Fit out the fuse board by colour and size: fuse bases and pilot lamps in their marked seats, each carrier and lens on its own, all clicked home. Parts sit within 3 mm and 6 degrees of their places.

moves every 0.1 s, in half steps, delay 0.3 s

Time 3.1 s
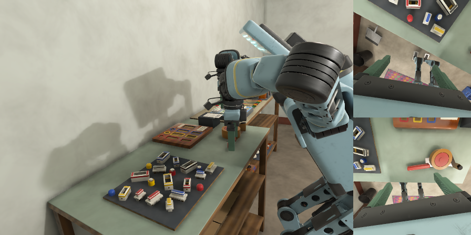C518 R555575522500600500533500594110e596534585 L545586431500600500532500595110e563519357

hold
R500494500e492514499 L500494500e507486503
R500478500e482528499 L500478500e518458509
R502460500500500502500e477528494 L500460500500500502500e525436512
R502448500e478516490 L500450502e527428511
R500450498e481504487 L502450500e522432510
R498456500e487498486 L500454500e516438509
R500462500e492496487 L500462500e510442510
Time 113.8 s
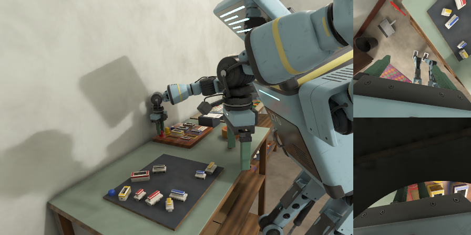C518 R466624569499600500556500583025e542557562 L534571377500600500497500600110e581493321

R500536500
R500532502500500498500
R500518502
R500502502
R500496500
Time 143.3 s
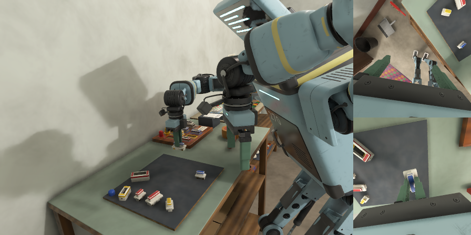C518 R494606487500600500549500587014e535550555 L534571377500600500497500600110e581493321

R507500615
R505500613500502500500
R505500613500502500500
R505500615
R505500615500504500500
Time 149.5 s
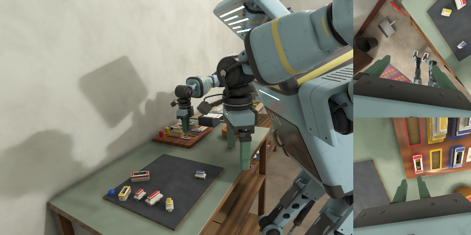C518 R505611530499600501551500586027e564550580 L534571377500600500497500600110e581492321

R513500396500496500500e436502453
R511500396500496500500e435500447
R511500396500496500500e436504443
R512500398500494500500e437506434
R514500398e440506430
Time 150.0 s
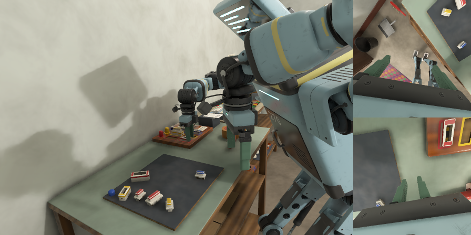C518 R508611505500600500548500588027e551552571 L534571377500600500497500600110e581492321

R512500398498496500500e443502423
R511500396498496500500
R513502396500496500500
R513502396500496500500
R510508402498496500500
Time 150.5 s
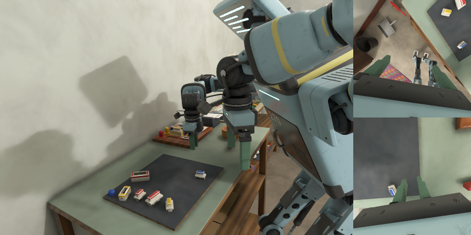C518 R511611474500600500544500590027e531553548 L534571377500600500497500600110e581493321

R509516415498496500500
R507532448500496500500
R503546481500496500500
R500542500
R500528502
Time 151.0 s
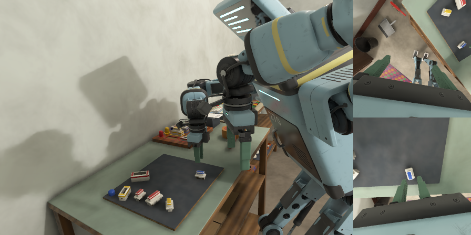C518 R514614452500600500541500591027e523555529 L534571377500600500497500600110e581493321

R500514502
hold
hold
hold
R500510500
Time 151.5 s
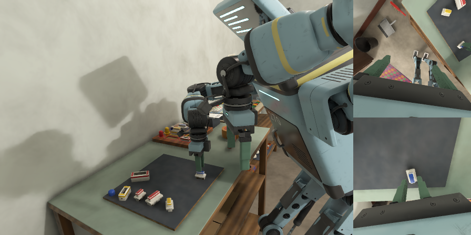C518 R514621451500600500540500592027e523560527 L534571377500600500497500600110e581493321

R498522500
R500528500
R500524500
R500518500
R500512500
R500506500
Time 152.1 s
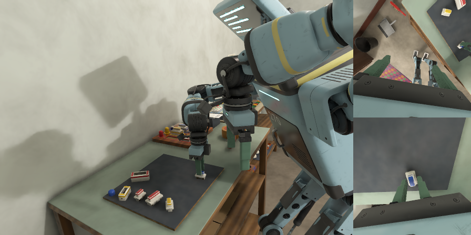C518 R514626451500600500540500592027e523562527 L534571377500600500497500600110e581493321

hold
R500500500500500500473
hold
hold
hold
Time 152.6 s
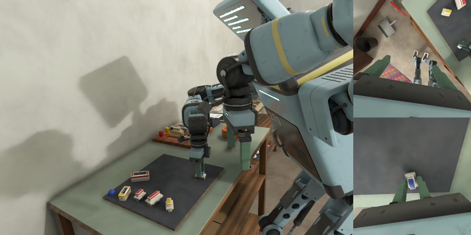C518 R514628451500600500540500592024e523564527 L534571377500600500497500600110e581493321

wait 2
R500474500
R500444502
R499422514
R500418533
R501432563e516456562
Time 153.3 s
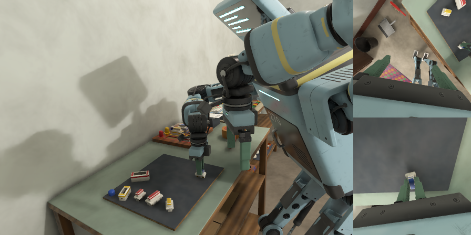C518 R514622451499600500540500592014e523561527 L534571377500600500497500600110e581493321

R505456591500502498500e530466586
R507476602500504498500
R506484607500504500500
R506492607502506500500
R506498607502506500500
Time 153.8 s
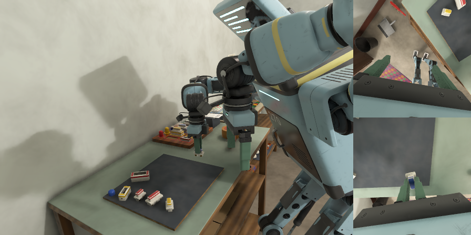C518 R515607469500600500541501591014e529551545 L534571377500600500497500600110e581493321

R506500607500506500500
R504500609500504500500
R504500607502504500500e580490571
R506500607502506500500e583488562
R505500605500506500500e586492555
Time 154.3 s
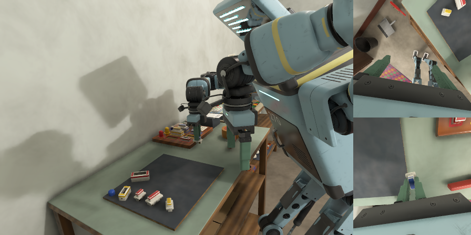C518 R516606498499600500545501589014e548551569 L534571377500600500497500600110e581493321

R504502607500506500500e584496546
R504500609
R504500609502504500500
R506500607502506500500
R506500607500506500500
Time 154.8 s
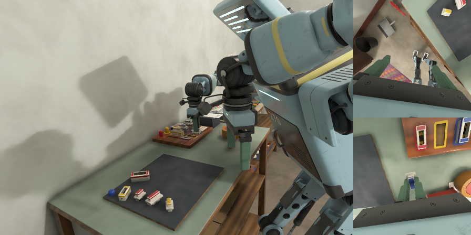C518 R518606527500600500549501587014e571549583 L534571377500600500497500600110e581492321

R504502609500506500500
R504508607502506500500
R504512599502506502500
R504518587
R503532558500504500500
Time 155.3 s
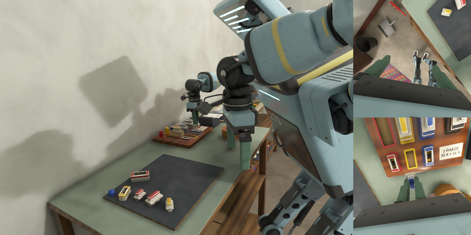C518 R520607553500600500553500585014e587548588 L534571377500600500497500600110e581492321

R501542528
R499538508
R500528502
R500516500
R500508498
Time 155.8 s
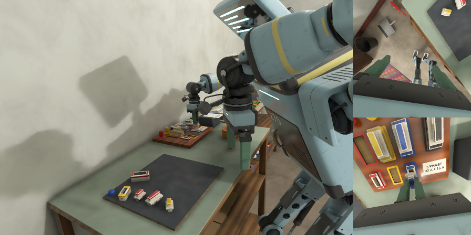C518 R520615570500600500556500583014e594548589 L534571377500600500497500600110e581492321

R500504498
R500502500
hold
hold
R500502500
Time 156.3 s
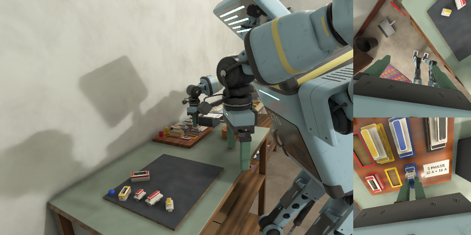C518 R520618570500600500556500583014e594548589 L534571377500600500497500600110e581492321

R498504500
R498510500
R500514500
hold
hold
hold
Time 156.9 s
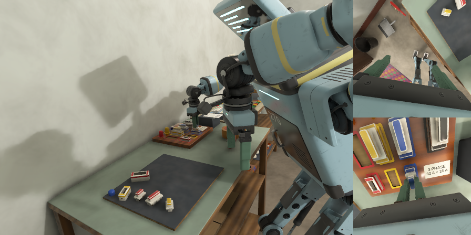C518 R520620570500600500556500583014e593549589 L534571377500600500497500600110e581492321

R500512500
R500524500
R500532500
R502536500
R502532500
R502530502
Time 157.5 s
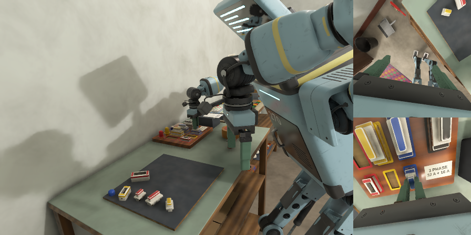C518 R520622570499600501556500583014e592549589 L534571377500600500497500600110e581492321

R502518502
R502504500
R502500500
hold
hold
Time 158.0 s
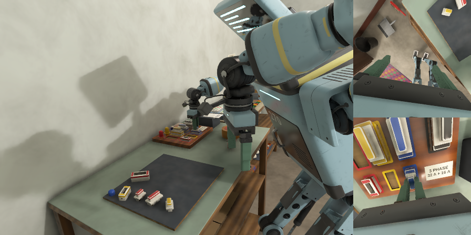C518 R520622570499600501556500583014e592549589 L534571377500600500497500600110e581492321

hold
R500500500500500500510
hold
hold
hold
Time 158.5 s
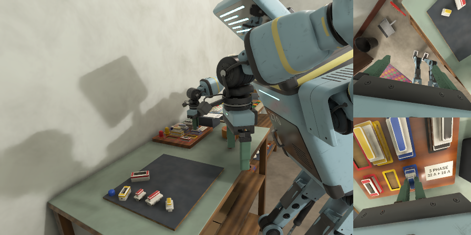C518 R520622570499600501556500583014e593549589 L534571377500600500497500600110e581492321

R500496500
R500472500
R497448496500500500522
R484434479500496500500
R470434457500492500500
R454448437500486498500
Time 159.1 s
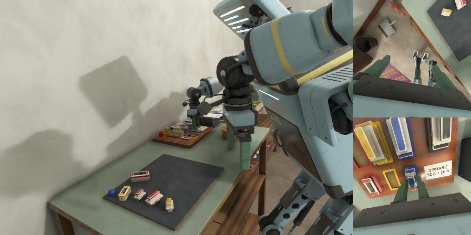C518 R520620570499600501556500583024e593549589 L534571377500600500497500600110e581492321

R446468427500482498500e424498486
R442484419500480498500e414496477
R442490419500480500500e413498471
R442498417500480500500e419502468
R442500417500480500500e415502461
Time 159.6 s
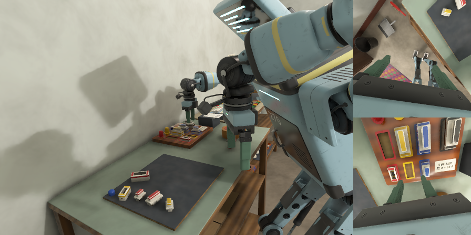C518 R510605555500600500546500589046e578548585 L534571377500600500497500600110e581493321

R442502417500484500500
R442504419500488500500
R442508419
R448514426
R467510453
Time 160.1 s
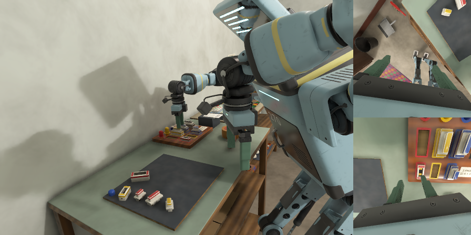C518 R495605536501600500532499595046e559549577 L534571377500600500497500600110e581493321

R489502484
hold
hold
hold
hold
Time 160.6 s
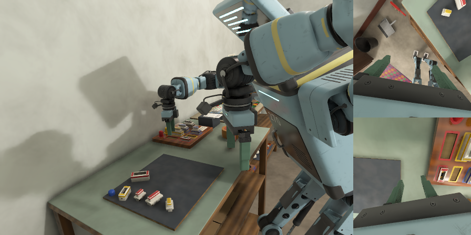C518 R485606521500600501529499596046e546550567 L534571377500600500497500600110e581493321

B501501504
B506503516
B512506534
B518509550
B522512561
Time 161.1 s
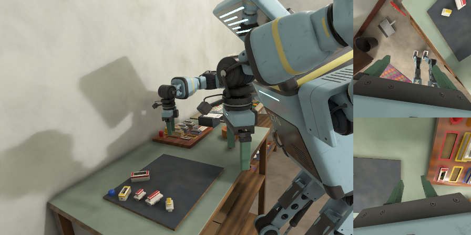C518 R485606521500600500529500596046e545550567 L534571377500600500497500600110e582493321

B524513566
B523513566
B520512560
B517510549
B512507534
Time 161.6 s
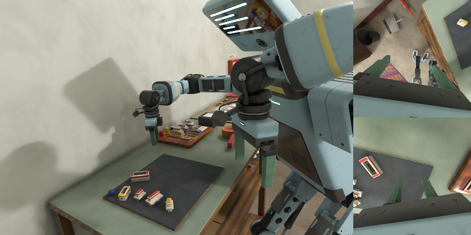C518 R463606489500600500511500599046e515550546 L538571357500600500478500598110e596493310

B506503517
hold
hold
R500500502
hold
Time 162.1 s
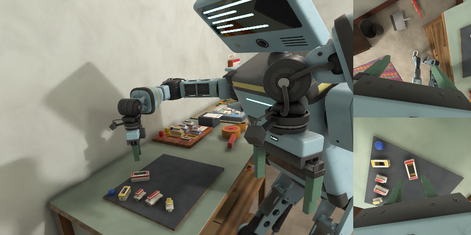C518 R450606458500600501495499600046e492550523 L545571340500600500463500593110e609493303

hold
hold
hold
R499504496
R499512492
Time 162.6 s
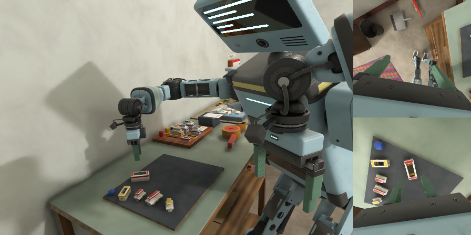C518 R450606459500600500495500600046e492550523 L545571340500600500463500593110e609493304

R499528494500498500500
R500542498
R500550500
R500550500498500500500
R500542500
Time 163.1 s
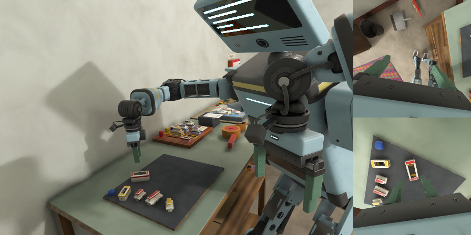C518 R450611458500600500494500600046e492552522 L545571340500600500463500593110e609493304

R500526500
R500512500
R500504500
hold
hold
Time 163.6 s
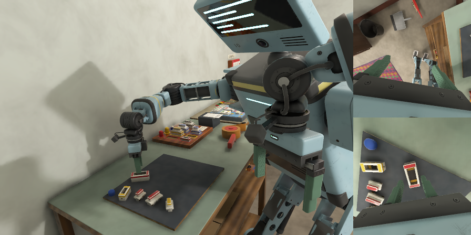C518 R450621458500600500494500600046e492556522 L545571341500600500463500593110e609493304

R498510502
R496520503
R498524502
R498524500
R498524500
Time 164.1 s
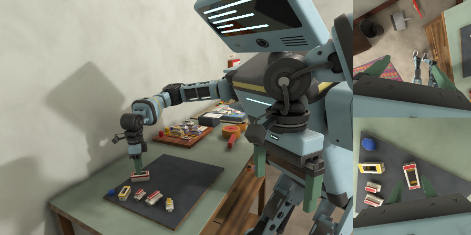C518 R450623459500600500494500600046e492557522 L545571341500600500463500593110e609493304

R500522500
R500518500
R500512500
hold
hold
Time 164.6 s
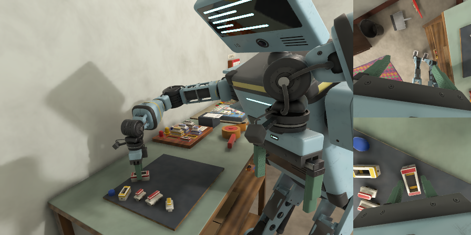C518 R449629459500600500494500600046e492559521 L545571341500600500463500593110e609493304

R500500500500500500460
R500500500500500500460
R500500500500500500460
R500500500500502500490
R500500500500500500490
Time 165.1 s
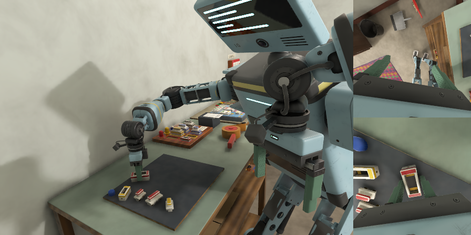C518 R449630459500600500494500600035e492560521 L545571341500600500463500593110e609493304

R500500500500500500490
hold
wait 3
R500472500
R500444502
R505422515
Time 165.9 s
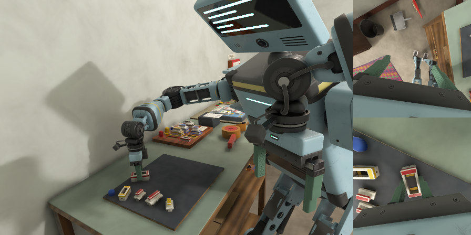C518 R449630459500600500495500600033e492560521 L545571341500600500463500593110e609493304

R512420534e515462536
R520432563500504500500e531464559
R526456587502508500500
R531476600500514498500
R531486602500518498500
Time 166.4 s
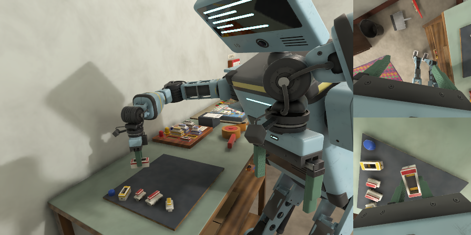C518 R452612466499600500496500600033e496552529 L545571340500600500463500593110e609493304

R533494602500518500500
R533498604502518500500
R533498604500520500500
R533498602500520500500
R531500602500518500500
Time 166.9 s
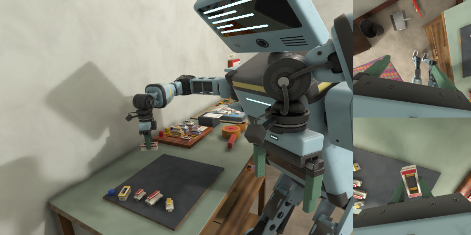C518 R460609490500600500509500600033e509550546 L545571341500600500463500593110e609493304

R531500602502518500500
R533498602502520500500
R533498604500520500500
R531500604500520500500e572496527
R531502604500518500500
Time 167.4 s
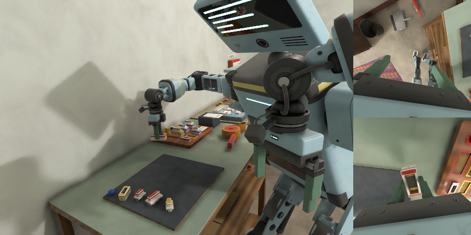C518 R470609520500600500529500596033e534547562 L545571341500600500463500593110e609493304

R531506602500518500500
R533510600502520498500
R529522588502520500500
R521536569500518500500
R514548540500514500500e513506502
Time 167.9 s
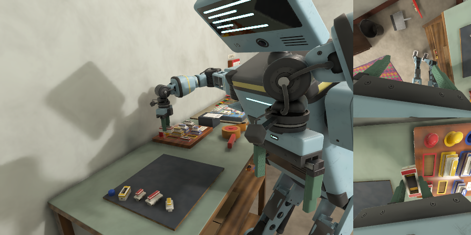C518 R478610545500600500543500590033e550546567 L545571341500600500463500593110e609493304

R505550513500510500500
R500540500
R500528498
R500516498500502500500
R500506500
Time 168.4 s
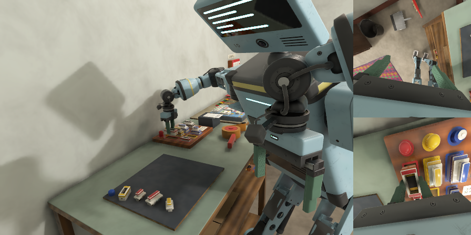C518 R482621558500600500555500583033e555546567 L545571341500600500463500593110e609493304

R500502500
hold
hold
hold
R502506500
R504510499498498502500
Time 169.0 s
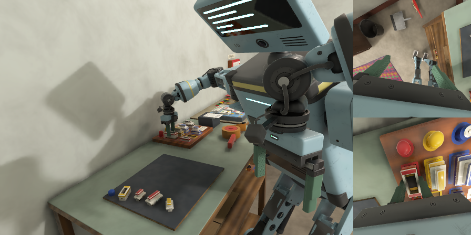C518 R482624558500600500556500583033e555546567 L545571341500600500463500593110e609493304

R504510499
R502506500
R500506500
R500510500
hold
hold
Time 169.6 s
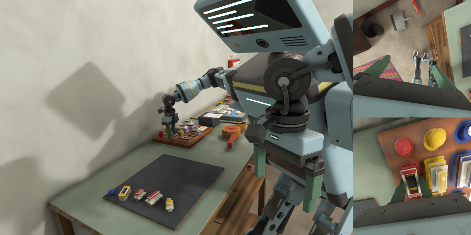C518 R483626557499600499555501583033e555546567 L545571341500600500463500593110e609493304

hold
R500514500
R500524500
R500530500
R500536500
hold
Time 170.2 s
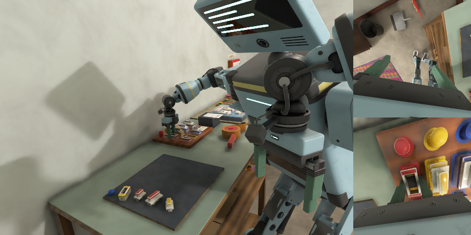C518 R483627557499600499555501583033e554546567 L546571340500600500463500593110e609493304

R502534500
R502518500
R502502500
R500496498
R500494498
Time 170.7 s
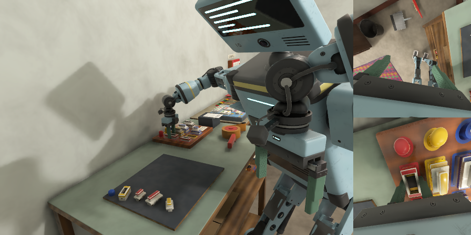C518 R483627557499600500555501583033e554546567 L546571340500600500463500593110e609493304

hold
hold
R500494498498500500510
Re504510501
hold
hold
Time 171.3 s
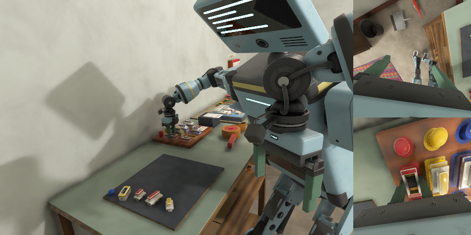C518 R483627557499600500555501583033e555546567 L545571341500600500463500593110e609493304

R502498502
R502474500
R499448496
R492434479
R483438454500500498494
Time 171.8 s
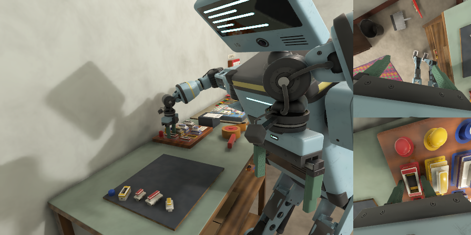C518 R483626557499600499555502583043e555547567 L545571341500600500463500593110e609493304

R474458425500506498500
R468478406500512500500
R465492397500520500500
R464496395500526498500
R464498395500528498500
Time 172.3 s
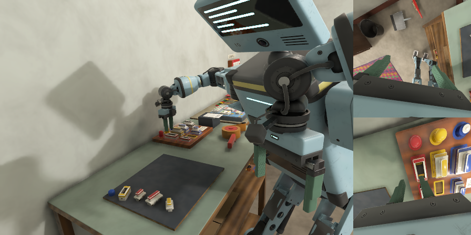C518 R479612548499600499557502582037e553546567 L545571341500600500463500593110e609493304

R465500397500530500500
R465500397500530500500
R465500397500530500500
R464500395500528500500
R465500397500528500500
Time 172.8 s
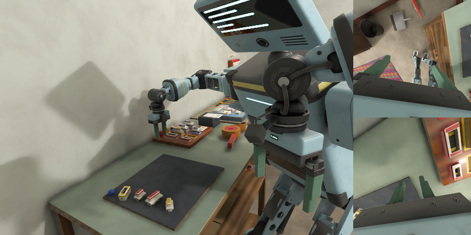C518 R470611521499600499574501567037e534547562 L545571341500600500463500593110e609493304

R467502396500530500500e422504441
R465502397500530500500
R465498397500528500500
R464498395500528500500
R465502397500528500500
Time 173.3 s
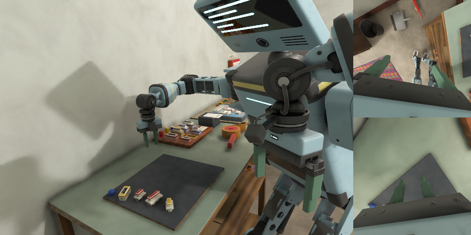C518 R459611490500600500590500543037e508550545 L545571341500600500463500593110e609493304

R465502397500530500500
R465500397500530502500
R465500397500528502500
R465502397498528500500e462498403
R467504398498528500500
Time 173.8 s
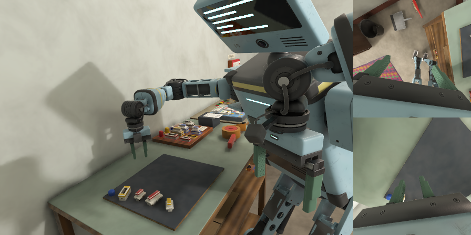C518 R450611465500600500598500520037e494552527 L545571341500600500463500593110e609493304

R468506404500528502500
R473516418500528500500
R483532450500522500500
R493546483500516502500
R500544500
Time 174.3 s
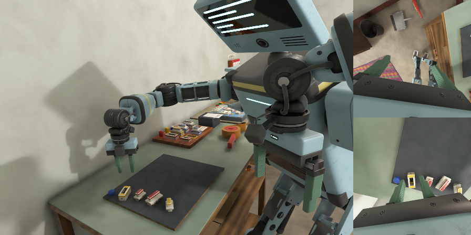C518 R440612435500600500600500490037e484553496 L545571340500600500463500593110e609493304

R500530502
R500512502500500500500
hold
R500500500
hold
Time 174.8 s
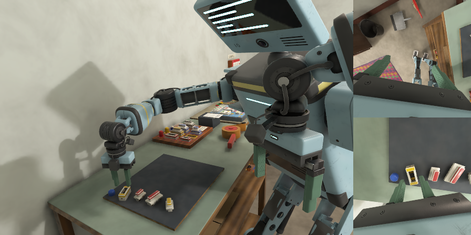C518 R438621431500600500598500480037e484557492 L545571341500600500463500593110e609493304

R500504500
R502516500
R502528500
R500534500
R500532500
R502524500
